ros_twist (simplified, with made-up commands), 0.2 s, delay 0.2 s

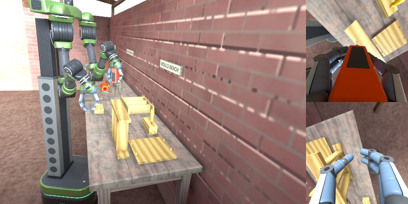R 349 -504 341, 6 -11 -99, -98 -19 -4, 16, tips 0 -17 146, 12 16 147, -12 16 147. L 412 -155 432, 0 1 -100, 92 -39 0, 35, tips 0 26 144, 12 -26 146, -12 -26 146. Base. Camera 720 -1508 745, -2 95 -31, 100 5 8

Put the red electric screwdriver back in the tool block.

right_twist: {linear: {x: 0.000, y: 0.000, z: 0.000}, angular: {x: 0.00, y: 0.00, z: 0.00}}
right_gripper: {position: 0.016}
right_thumb: {thumb_x: 0.000, thumb_y: 0.000, thumb_z: 0.000}
right_index: {index_x: 0.000, index_y: 0.000, index_z: 0.000}
right_middle: {middle_x: 0.000, middle_y: 0.000, middle_z: 0.000}
left_twist: {linear: {x: 0.171, y: 0.126, z: -0.056}, angular: {x: 0.00, y: 0.04, z: 0.58}}
left_gripper: {position: 0.021}
left_thumb: {thumb_x: 0.000, thumb_y: 0.000, thumb_z: 0.000}
left_index: {index_x: 0.000, index_y: 0.000, index_z: 0.000}
left_middle: {middle_x: 0.000, middle_y: 0.000, middle_z: 0.000}
cmd_vel: {linear: {x: 0.000, y: 0.000}, angular: {z: 0.00}}
